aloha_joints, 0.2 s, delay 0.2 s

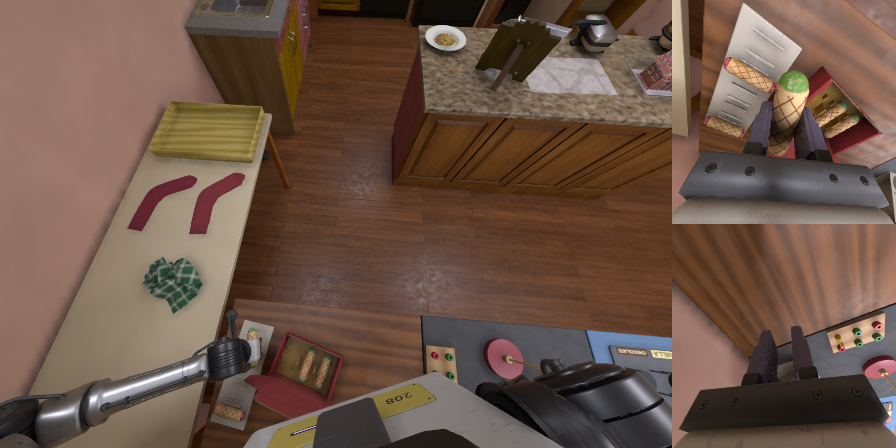R joints -19 24 -106 127 -28 -106 43, -138 -40 1107, 2 3 -100, 81 -59 0, 20. L joints 38 60 -108 129 25 -66 -96, 181 259 1035, 0 0 -100, -9 -100 0, 28. Torso joints 762. Base. Camera 214 -15 1806, 35 -9 -93, -26 -96 0
[0.661, 1.050, -1.880, 2.245, 0.430, -1.148, -1.680, 0.30, -0.339, 0.422, -1.848, 2.221, -0.488, -1.846, 0.750, 0.21, 0.762, 0.000, 0.000, 0.000]

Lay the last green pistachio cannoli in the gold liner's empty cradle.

[0.581, 0.803, -2.003, 2.128, 0.268, -1.214, -1.848, 0.29, -0.339, 0.421, -1.847, 2.220, -0.487, -1.845, 0.750, 0.21, 0.762, 0.000, 0.000, 0.000]
